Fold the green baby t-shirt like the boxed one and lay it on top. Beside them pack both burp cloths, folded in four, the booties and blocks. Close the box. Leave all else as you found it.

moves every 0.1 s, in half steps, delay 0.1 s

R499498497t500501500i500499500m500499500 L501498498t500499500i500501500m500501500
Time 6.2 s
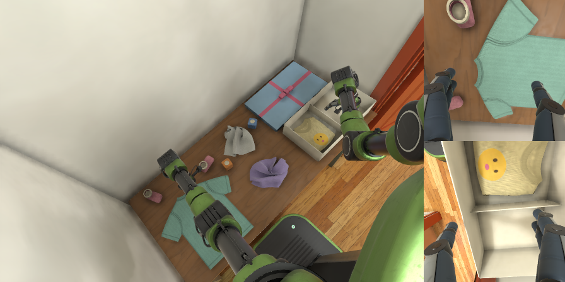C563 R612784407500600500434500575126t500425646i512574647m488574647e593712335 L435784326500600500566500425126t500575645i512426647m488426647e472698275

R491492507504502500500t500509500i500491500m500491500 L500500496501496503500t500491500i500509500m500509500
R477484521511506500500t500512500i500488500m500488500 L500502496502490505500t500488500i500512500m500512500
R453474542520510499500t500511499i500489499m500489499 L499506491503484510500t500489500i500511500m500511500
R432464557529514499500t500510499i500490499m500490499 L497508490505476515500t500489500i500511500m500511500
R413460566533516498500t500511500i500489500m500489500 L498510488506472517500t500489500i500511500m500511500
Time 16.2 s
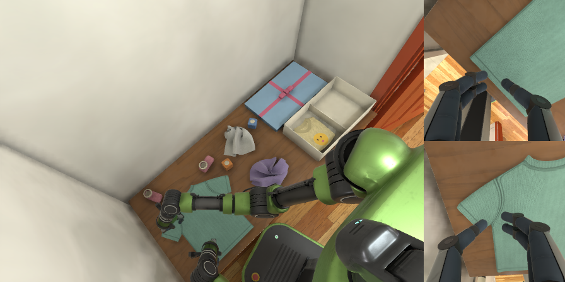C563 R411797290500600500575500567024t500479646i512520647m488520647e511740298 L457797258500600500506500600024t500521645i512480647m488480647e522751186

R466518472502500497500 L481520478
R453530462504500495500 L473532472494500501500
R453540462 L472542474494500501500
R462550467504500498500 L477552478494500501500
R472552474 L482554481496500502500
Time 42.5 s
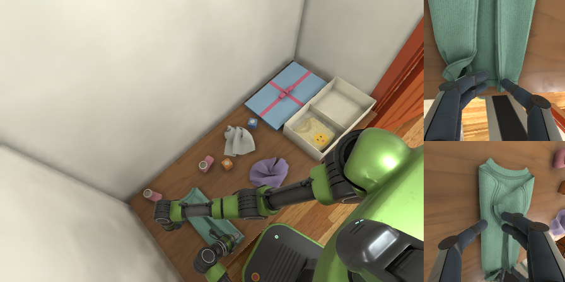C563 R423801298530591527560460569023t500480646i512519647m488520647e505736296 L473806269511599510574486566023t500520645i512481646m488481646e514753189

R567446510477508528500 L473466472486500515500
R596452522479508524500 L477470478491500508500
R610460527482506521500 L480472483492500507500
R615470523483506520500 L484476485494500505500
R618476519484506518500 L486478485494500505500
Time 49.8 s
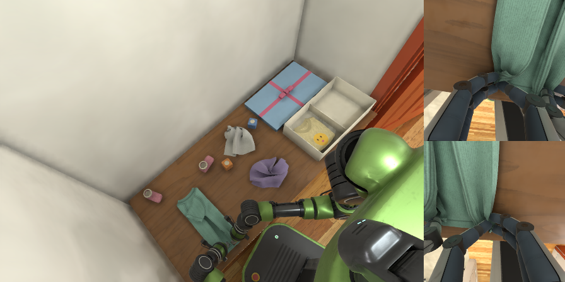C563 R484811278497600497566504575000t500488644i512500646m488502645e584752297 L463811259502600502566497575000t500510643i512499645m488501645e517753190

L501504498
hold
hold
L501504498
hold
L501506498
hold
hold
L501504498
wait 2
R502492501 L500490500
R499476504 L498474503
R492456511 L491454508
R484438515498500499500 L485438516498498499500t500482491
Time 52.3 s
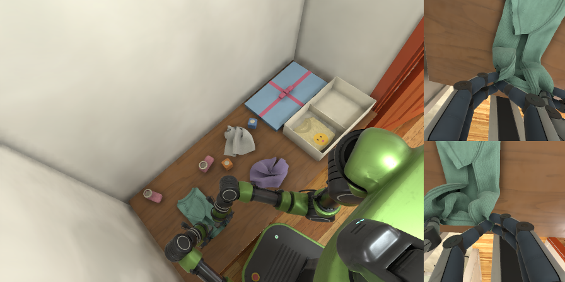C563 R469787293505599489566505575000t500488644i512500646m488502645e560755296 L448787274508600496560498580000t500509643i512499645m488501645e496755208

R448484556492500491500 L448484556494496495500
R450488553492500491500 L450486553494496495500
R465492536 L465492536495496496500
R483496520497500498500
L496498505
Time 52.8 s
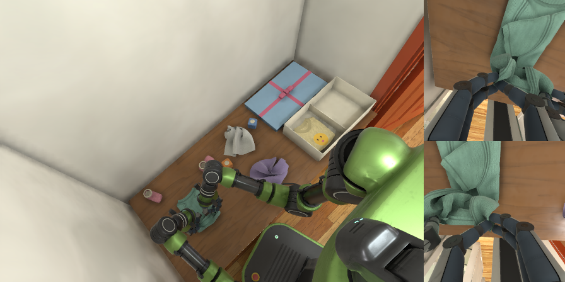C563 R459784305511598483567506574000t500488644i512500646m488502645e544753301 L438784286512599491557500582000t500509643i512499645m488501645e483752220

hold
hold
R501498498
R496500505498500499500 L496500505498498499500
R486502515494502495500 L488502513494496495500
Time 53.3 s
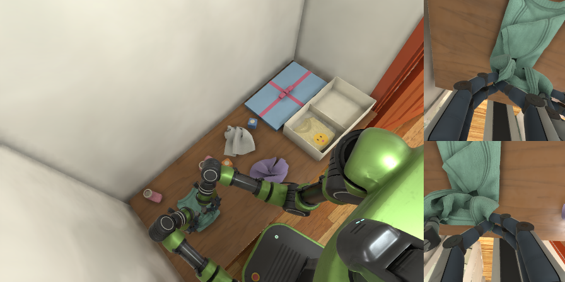C563 R458784305511598482567506574000t500488644i512500646m488502645e543753302 L437784286512599491557500582000t500509643i512499645m488501645e482751221

R475506526490502490500 L474506525489494492500
R463512540486504485500 L461512538484492488500
R457518548483504482500 L452518547480490487500
R453524552482504481500 L451522548478488486500
R456530549479502482500 L452528547480488487500
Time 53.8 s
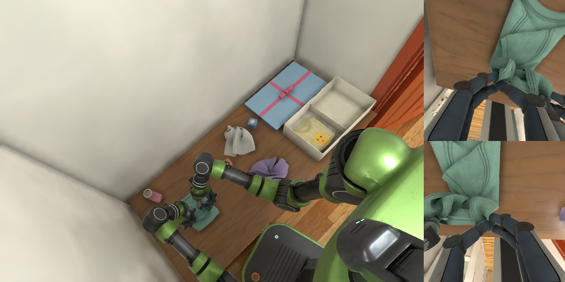C563 R452786311519595475569506573000t500488644i512500646m488502645e533750307 L431786292519597483553504585000t500509643i512499645m488501645e473747229

R458534546480502483500 L456534542481488488500m500514492
R460542543480502483500 L457542540483488490500
R461548538482500484500 L461546538483490490500
R466552535482500484500 L465550534482490491500
R470552530484500485500 L471550528483492492500
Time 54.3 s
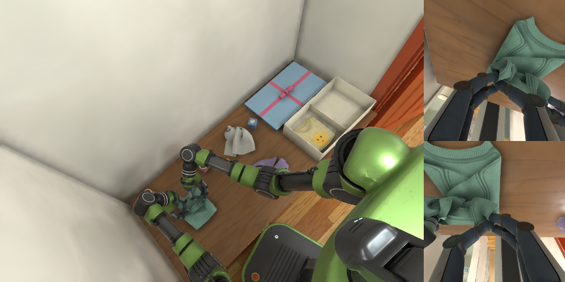C563 R443794321531586460570507571000t500488644i512500646m488502645e516740318 L421794302530591471546512588000t500509643i512499645m488501645e459735243

R478546523487500488500 L480544520485492494500
R486538515492500491500 L487534510
R497524508495500494500 L496520502494498498500
hold
hold
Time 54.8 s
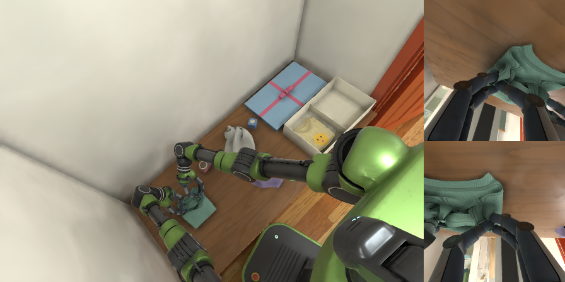C563 R438804326539579452571508570000t500488644i512500646m488502645e497721329 L416803306536586463543519588000t500509643i512499645m488501645e447717256

hold
hold
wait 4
Rt500519491i500487493m500488493 Lt500485492i500512493m500511493
Rt500509496i500499497m500499497 Lt500494498i500501498m500499498
Rt500497500i500512500m500512500 Lt500506502i500488501m500488501
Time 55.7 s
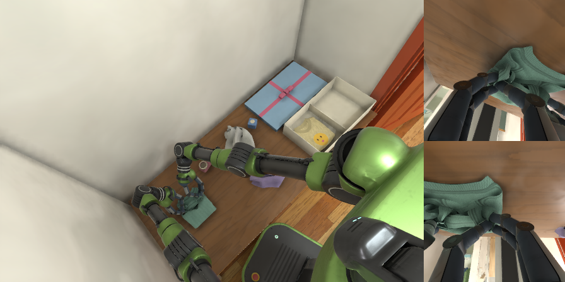C563 R438804326539578452571508570000t500488644i512500646m488502645e494717331 L416803306536586463543520588000t500509643i512499645m488501645e445715257

Rt500493502i500517501m500515502 Lt500510503i500486501m500482502
Rt500491502i500516501m500515502 Lt500512503i500484501m500482502
Ri500509501m500508501 Lt500507502i500491501m500489501
Rt500498500m500503500 Lt500502500m500496500
hold
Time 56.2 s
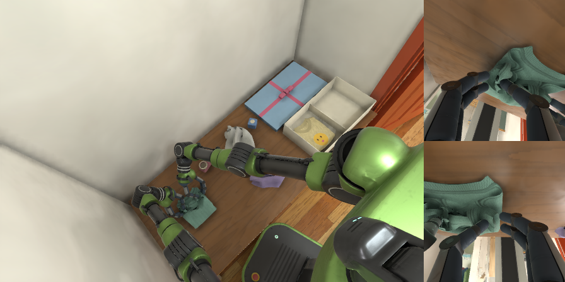C563 R438804326539578452571508570020t500481645i512518646m488518647e494717331 L416803306536586463543520588020t500519646i512482646m488482647e445715257

Ri500499500
hold
R503496500502500504500 L501496498503500502500
R499496504508500509500 L498496503510500507500
R496496512516500515500 L490496510518502513500
R491494518523500520500 L485494514526506519500
R485490524528500526500 L478490519529508522500
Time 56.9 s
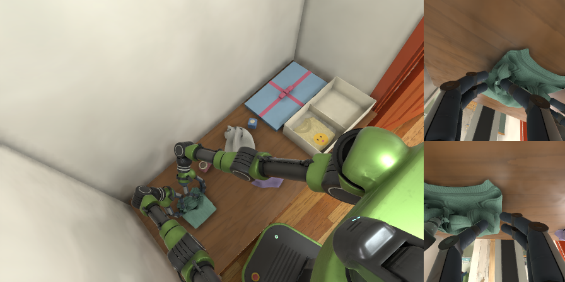C563 R437804328535583457570508571020t500481645i512518646m488518646e502727327 L415803308532589469543516589020t500519645i512482647m488482647e450723252

R480488527531500528500 L474488521530508523500
R478484529531500528500 L473484522530508523500
R482480527531502528500 L476482519529510522500
R488470526532502527500 L479472514526512522500
R496458522534504525500 L480462510522512521500
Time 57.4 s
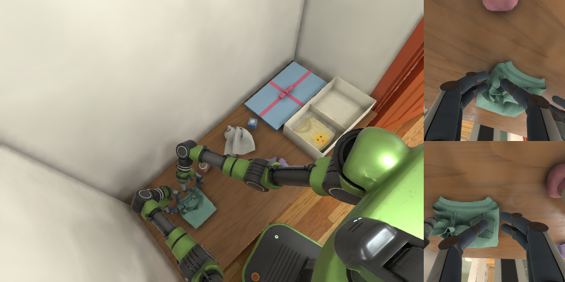C563 R432802334518595475569506572020t500481645i512518646m488518646e511736322 L409801313517598486547505588020t500519645i512482647m488482647e455731246

R501450518532506521500 L482452504517512520500
R505450514527506518500 L486450499512510517500
R506454509520506513500 L490454497510508513500
R505464506516504509500 L494464495508506509500
R505476504 L495476496505504506500
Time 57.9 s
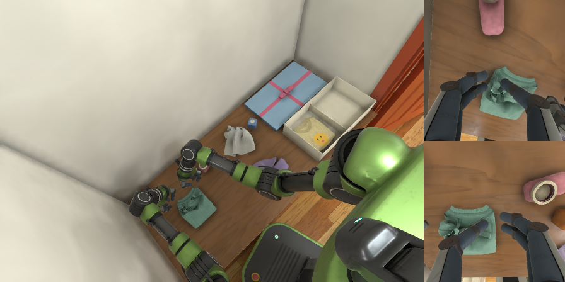C563 R432792339502600497572501570020t500481645i512518646m488518646e522744315 L405791314502600499554500584020t500519645i512482647m488482647e459736241

R503486502505500504500
R503494500502500501500 L501494498
hold
hold
hold
R505496486t500491500i500509500m500509500 L506492482500496500500
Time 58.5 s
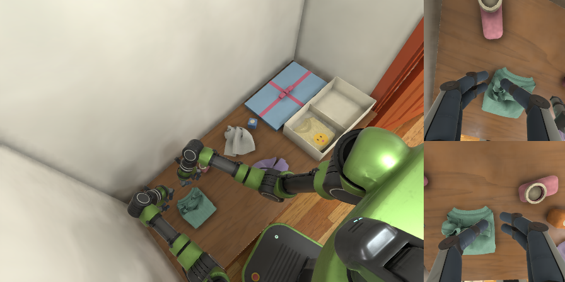C563 R432790339500600500572500569020t500481645i512518646m488518646e523744314 L404789314499600500555500584020t500519645i512482647m488482647e459737241

R509494472t500483500i500518500m500517500 L512486464500492500500
R512492451t500481500i500520500m500519500 L522476441500484500500
R514492438 L529472424500478500500
R516492432 L536472415500474500500
R516494432 L541476411500474500500
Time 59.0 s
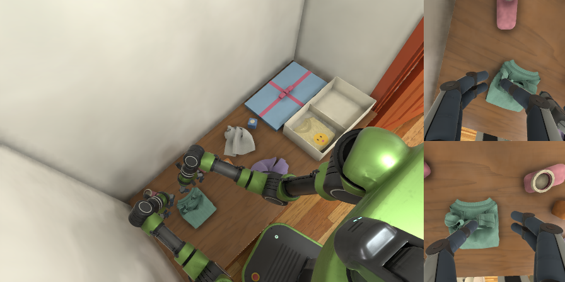C563 R434789331500600500572500569059t500461645i512537646m488537647e525746311 L408785304499600500546500589020t500519645i512482647m488482647e465742234

R514496438 L547484413500476500500
R512498441 L553492415498476499500
R510500450 L558498419498478499500
R510504453 L560502420500480500500
R508504459 L561504421500482500500
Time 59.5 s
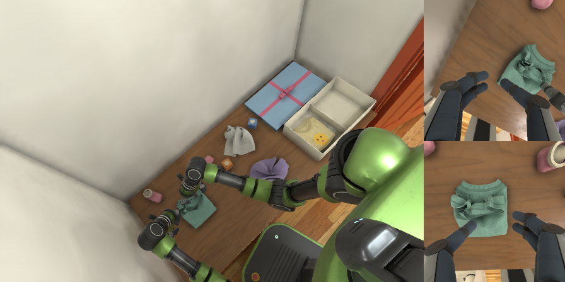C563 R436789319500600500572500569061t500460645i512539646m488539646e530749306 L418783286499600501530500595020t500519645i512482647m488482647e478751220

R510506460 L563504422500484500500
R509508462 L563502422498482499500
R509512462 L562502424498480499500
R508520459 L558504429498476499500
R510532457 L551504438500476500500
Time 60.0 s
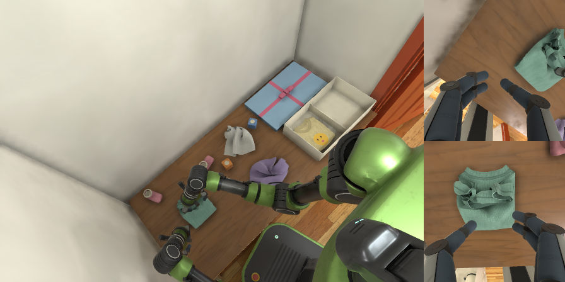C563 R438791310500600500572500569062t500460645i512539646m488539646e533750303 L431784269499600501516500599020t500519645i512482647m488482647e495755207

R508548463 L536502459500482500500
R508560473 L520500480500490500500
R505560484
R503550492
R497530500
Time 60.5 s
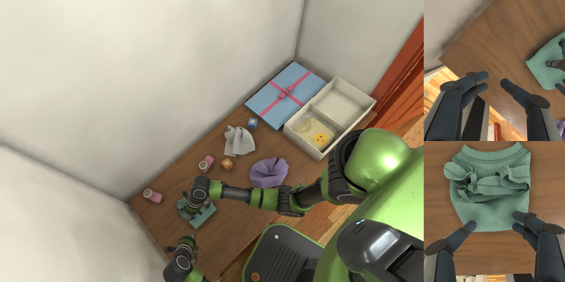C563 R439802304500600500572500569062t500460645i512539646m488539646e536751300 L437784262500600501506499600020t500519645i512482647m488482647e506755200

R493516510
R487506518
R482506524
R477504528
R477504528
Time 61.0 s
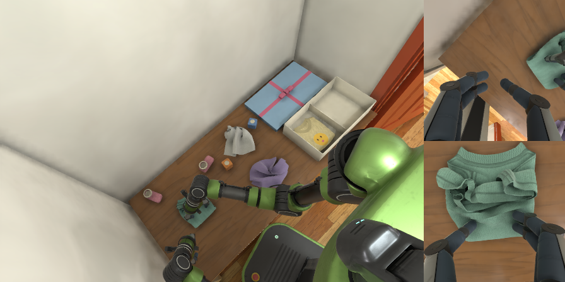C563 R436805307500600500572500569062t500460645i512539646m488539646e534751301 L437784262500600501506499600020t500519645i512482647m488482647e506755200

R483502520
hold
hold
hold
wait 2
R493500510
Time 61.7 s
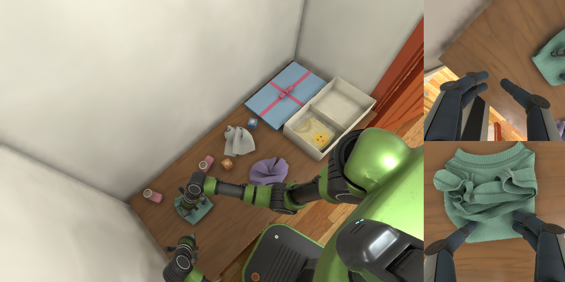C563 R433806310500600500572500569062t500460645i512539646m488539646e530749303 L437784262500600501506499600020t500519645i512482647m488482647e506755200

R486500519
R478500526
R476500529
R474500528
R476500529
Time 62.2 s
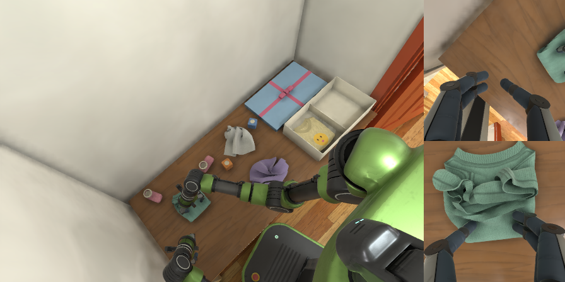C563 R430806314500600500572500569062t500460645i512539646m488539646e526748305 L437784262500600501506499600020t500519645i512482647m488482647e506755200

R476500529
R476502529
R477502528
R477502528
R477504528
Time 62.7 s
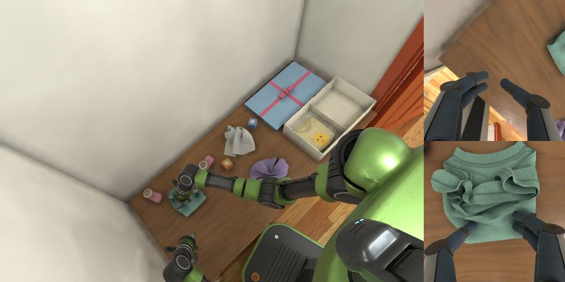C563 R424807320500600500572500569062t500460645i512539646m488539646e520744308 L437784262500600501506499600020t500519645i512482647m488482647e506755200

R476504529
R476504529
R476500529
R478492526
R482484524
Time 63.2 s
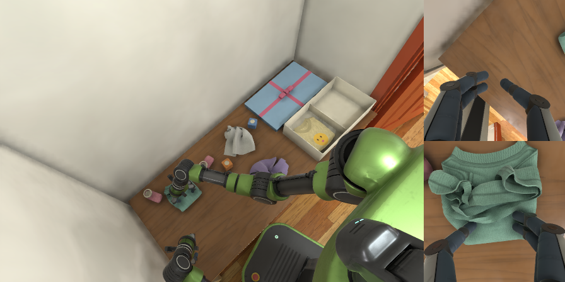C563 R419808326500600500572500569062t500460645i512539646m488539646e513740312 L437784262500600501506499600020t500519645i512482647m488482647e506755200

R488474519
R495468514
R501462508
R504460505
R509460502
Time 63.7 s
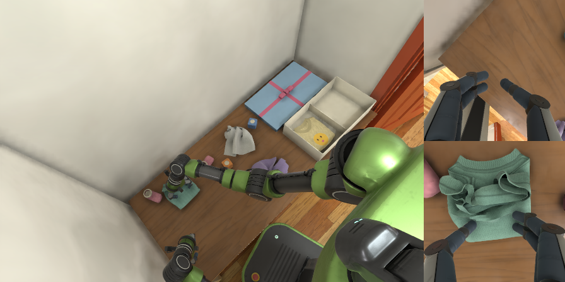C563 R416803330500600500572500569062t500460645i512539646m488539646e510737314 L437784262500600501506499600020t500519645i512482647m488482647e506755200

R511460498
R514464495
R514470495
R514476495
R511480496
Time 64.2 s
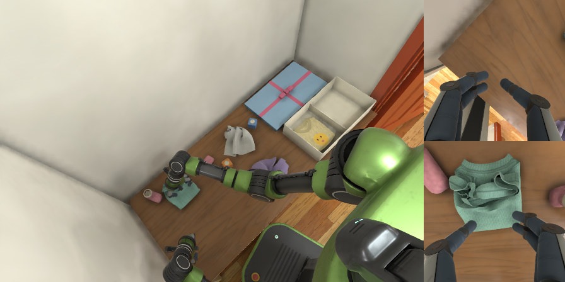C563 R418795330500600500572500569062t500460645i512539646m488539646e512739313 L437784262500600501506499600020t500519645i512482647m488482647e506755200

hold
hold
hold
hold
R501500498 L498502516503500502500t500496500i500505500m500505500
R500502500498500499500 L496504535507500508500
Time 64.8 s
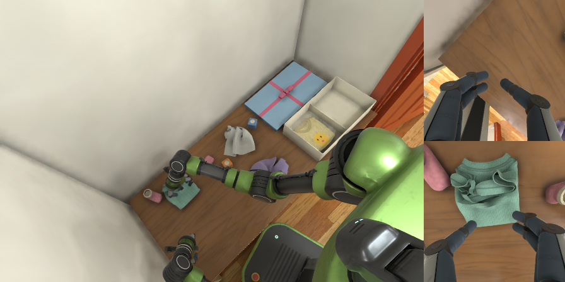C563 R419793329500600500572500569062t500460645i512539646m488539646e513740313 L437784262500600501506499600020t500519645i512482647m488482647e506755200

R497504500497500498500 L494510561513500512500t500496500i500505500m500505500
R494506501495500496500 L493514577518500516500i500502500m500501500
R494506501 L491518586521500518500t500495498i500505498m500504498
R496508499495500496500 L489520589523500520500t500498500i500503500m500502500
R497510500 L489522589524500521500t500495498i500505498m500505498
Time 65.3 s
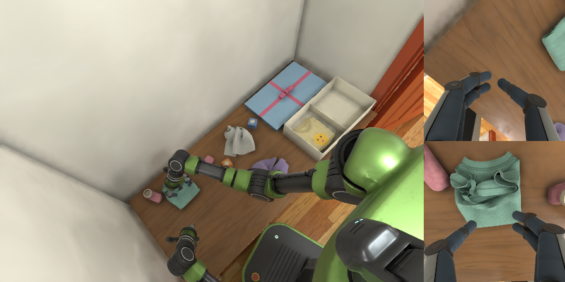C563 R418794329502600498572500569062t500460645i512539646m488539646e511738314 L435787275491599510507491599009t500513645i512487646m488487646e505755201

R497510500495500496500 L489522589524500521500t500488495i500509496m500510496
R497510500496500495500 L487524588523500522500t500499500i500501500m500501500
R498510499496500495500 L487526588523500522500t500496498i500504499m500503499
R500512497495500496500 L487528588526500522500t500507504i500495503m500495503
R500512497495500496500 L487530588526500522500
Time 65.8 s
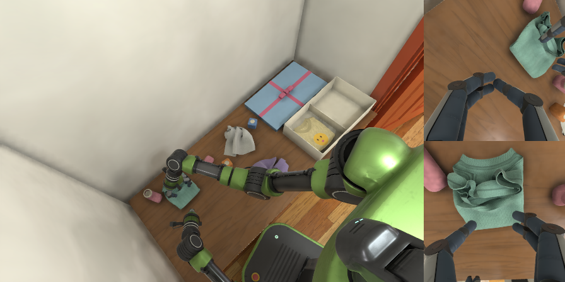C563 R417796329505600495572500569062t500460645i512539646m488539646e508736315 L432792295477594526509476597000t500507643i512493645m488493644e503755202

R498512499494500495500 L487534585528500523500t500505503
R501514498494500495500 L485536584528500523500
R501518498495500496500 L482538574524500521500i500499500
R501520498497500498500 L479538564518500516500
R501520498 L481534548512500511500
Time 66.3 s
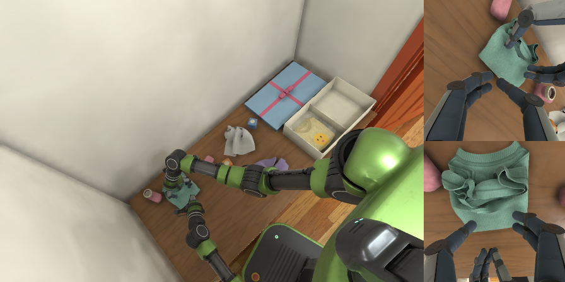C563 R417800329508599490572501569062t500460645i512539646m488539646e505733317 L428799313463583543515460590005t500512646i512489647m488489647e499755205

R503520500 L485528534
R503514500 L491516518
hold
R501500498500500500500 L500500503
hold
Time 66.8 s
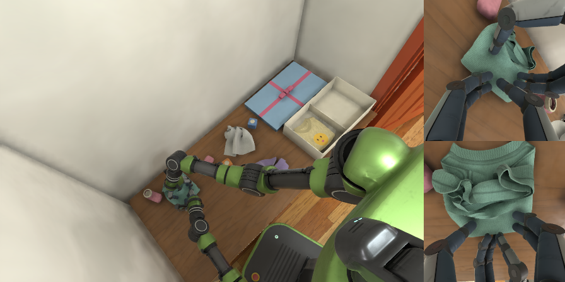C563 R417804329509599490572501569062t500460645i512539646m488539646e504732317 L425805321459578546516456588006t500512646i512489647m488489647e496755210

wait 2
L501500498
L501504498
L501506498
L501506498
L501506498
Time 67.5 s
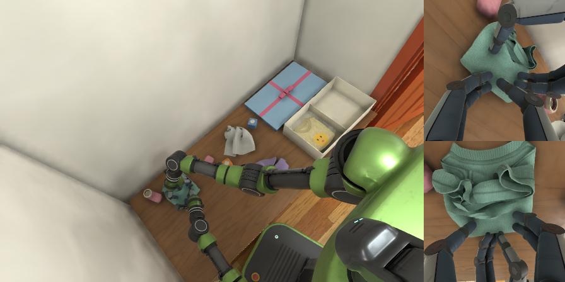C563 R417804329509599490572501569062t500460645i512539646m488539646e504732317 L425805321459578547516456588006t500512646i512489647m488489647e496755211

L503506500
L503508500
L503508500
L500508500
L500506500
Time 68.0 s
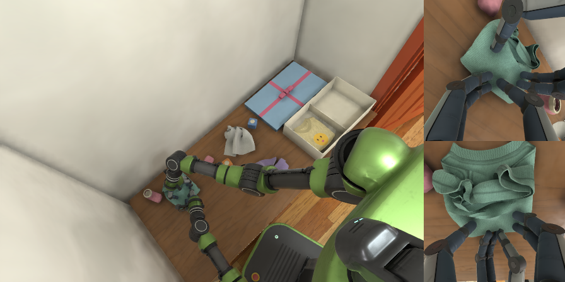C563 R417804329509599490572501569062t500460645i512539646m488539646e504732317 L425807321459578547516456588006t500512646i512489647m488489647e495755211

L501506498
L501506498
L501508498
L501508498
L503508500
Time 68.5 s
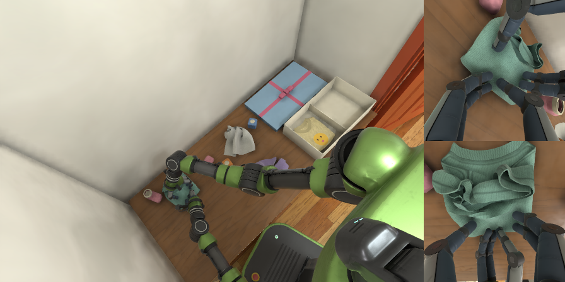C563 R417804329509599490572501569062t500460645i512539646m488539646e504732317 L424809321459578547517456588005t500512646i512489646m488490646e495754211

L501498498
Lm500497501
hold
Lm500496502
L503498500
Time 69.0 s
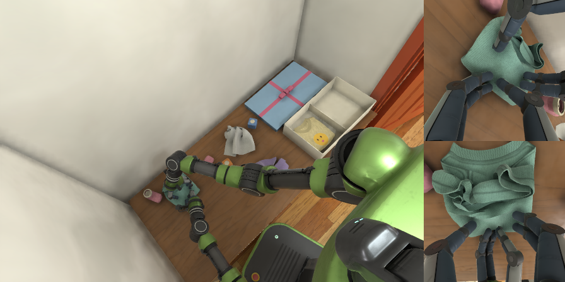C563 R417804329509599490572501569062t500460645i512539646m488539646e504732317 L424809321459578547517456588005t500512646i512489646m488490646e495754211

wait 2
R501504498502500501500 Lm500497501
R500512500505500504500 L503502500
R502520501508500509500 L504502498
R502524501512500511500 L506502495
R503520500510500510500 L514502488m500496501
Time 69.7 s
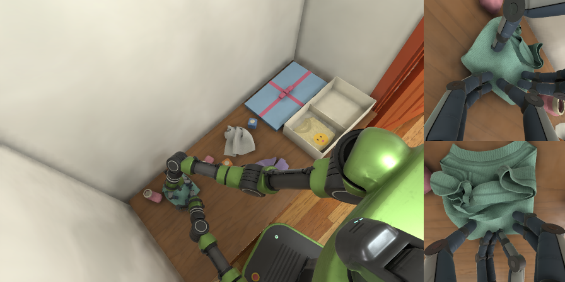C563 R416805329507599492572500569062t500460645i512539646m488539646e505733316 L425809321459578547516456588005t500512646i512489646m488490647e495754211

R502512497510500507500 L519500482
R501506498508500506500 L522500477
R504504498506500505500 L524500475
R503502500504500505500 L525502474
R503502500502500504500 L525500474
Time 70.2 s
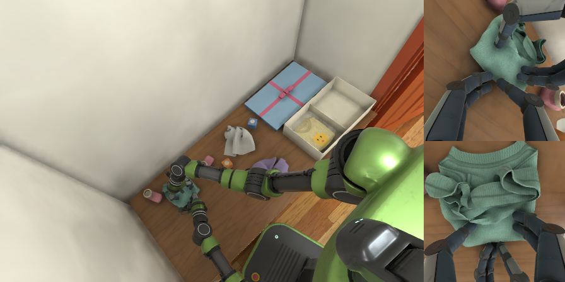C563 R416808329502600499572500569062t500460645i512539646m488539646e509736314 L428809317459578547516456588005t500512646i512489646m488489646e498755207

L525502474
R501502498502500501500 L525500474
L526500475
Rt500500501 L525500476m500495502
R503502500 L525500476
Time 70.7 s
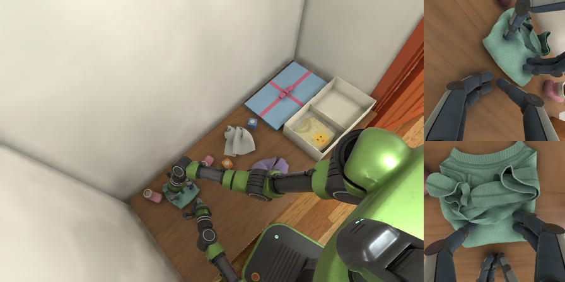C563 R417808329500600500572500569062t500460645i512539646m488539646e510737314 L433809312459578547516456588005t500512646i512489646m488490646e502755201

Ri500501501 L525500476
L526502475
L526502475m500495502
L526502475
R504502501m500500501 L526502475
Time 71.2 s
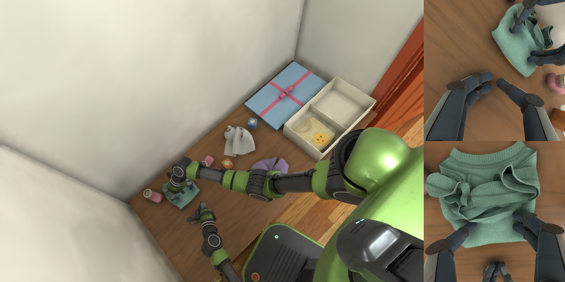C563 R417808329500600500572500569062t500460646i512539647m488539646e510737314 L438809306459578547517456588005t500512646i512489646m488490646e507754195

L526502475
Rt500500499 L526502475m500494502
L525502476
R502504501t500501499i500501500 L523502480
L519502484m500493502
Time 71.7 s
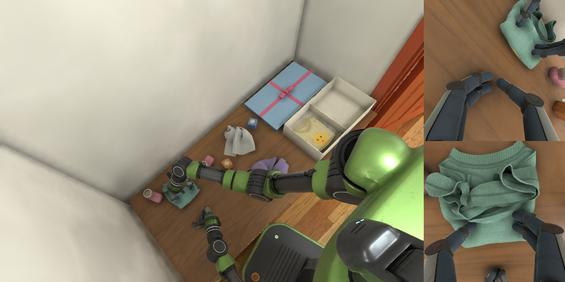C563 R417808329500600500572500569062t500459645i512539647m488539647e510738314 L443809301459578547516456588005t500512646i512489646m488490646e510754190

Rm500501500 L515502486
hold
Ri500501499
Rm500501499 Lm500493503
Rt500500501 Lm500492503
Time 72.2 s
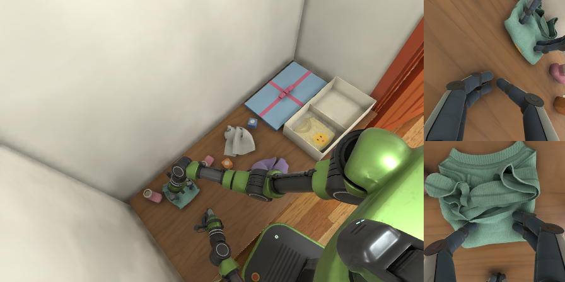C563 R417809329500600500572500569062t500460645i512539646m488539647e510737314 L445809299459578547516456588005t500512646i512489646m488490646e512753187

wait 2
Ri500501501
R503502500m500501501
hold
Rt500501500 L503502500
R510502497 L505494496m500492503
R516502492 L509486494500500503500
R528502486 L516472492502502504500m500492502
R540502477i500502500 L522460491502504507500
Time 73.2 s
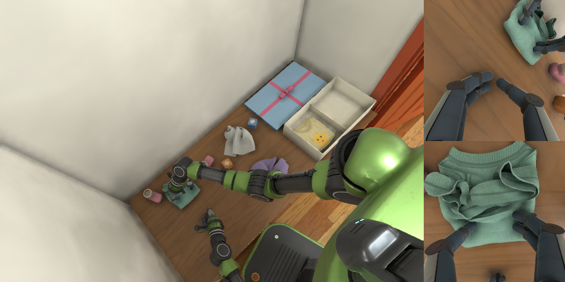C563 R418808329500600500572500569062t500460646i512539647m488539647e511738313 L446808298459578547517456588008t500512646i512489646m488485649e512753186

R549502472498500499500 L523460492502504507500m500502499
R553502470 L525472494502504507500m500506498
R556502469497500498500t500500499 L524484498502504507500m500507498
R557502470497502498500m500499500 L523492500
R557502470i500500501 L522496504501504506500
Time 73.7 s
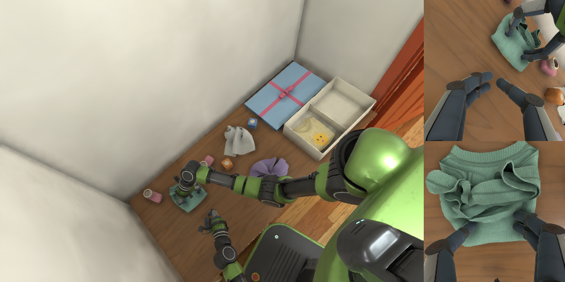C563 R427808323500600500572500569062t500460645i512540646m488540647e521744309 L451802297456575549521456587006t500512646i512489646m488488647e514751181

R559502472497502498500 L522496504501502506500
R559502472496502495500 L521498506502502507500
R559502472t500500501 L522498507504502505500
R556502472495500496500 L522500507504504505500
R557504470495500496500 L521498508502504504500
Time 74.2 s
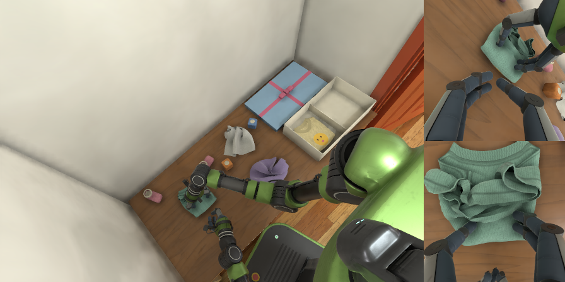C563 R439808318502600498573500568062t500460645i512539647m488539647e532750305 L455801298454573551525455586006t500512646i512489646m488489647e513751179

R557502470492502494500 L523500510
R557502470490502490500i500500499 L522500511
R555502474488502489500 L523502512
R551502476487502488500 L520502513
R542500481490502490500 L519502512
